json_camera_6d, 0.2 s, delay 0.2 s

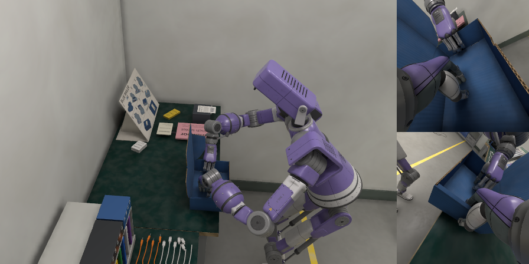R 63 189 1916, -9 74 66, -8 66 -75, 4, tips 15 40 122, 21 58 124, 4 60 123, -12 60 120. L 43 298 1778, -5 81 58, 20 58 -79, 23, tips 15 -30 123, 21 -67 124, 4 -69 125, -13 -71 122. Base. Camera 2065, 4 -81 -58
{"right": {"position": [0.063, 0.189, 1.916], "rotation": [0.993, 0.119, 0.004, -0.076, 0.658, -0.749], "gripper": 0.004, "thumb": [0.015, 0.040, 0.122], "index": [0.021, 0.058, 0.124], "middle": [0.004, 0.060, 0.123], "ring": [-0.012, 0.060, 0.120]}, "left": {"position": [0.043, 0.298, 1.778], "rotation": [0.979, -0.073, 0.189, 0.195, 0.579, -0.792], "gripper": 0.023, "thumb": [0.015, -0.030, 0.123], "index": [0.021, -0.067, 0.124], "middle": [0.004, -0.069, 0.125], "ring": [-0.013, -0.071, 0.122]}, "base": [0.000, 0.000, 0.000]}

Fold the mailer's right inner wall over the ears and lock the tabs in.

{"right": {"position": [0.059, 0.193, 1.919], "rotation": [0.994, 0.112, 0.007, -0.066, 0.633, -0.772], "gripper": 0.001, "thumb": [0.017, 0.061, 0.113], "index": [0.020, 0.042, 0.118], "middle": [0.004, 0.053, 0.121], "ring": [-0.012, 0.057, 0.120]}, "left": {"position": [0.054, 0.288, 1.772], "rotation": [0.981, -0.074, 0.177, 0.187, 0.575, -0.797], "gripper": 0.039, "thumb": [0.015, -0.020, 0.124], "index": [0.021, -0.074, 0.125], "middle": [0.004, -0.075, 0.125], "ring": [-0.013, -0.075, 0.122]}, "base": [0.000, 0.000, 0.000]}
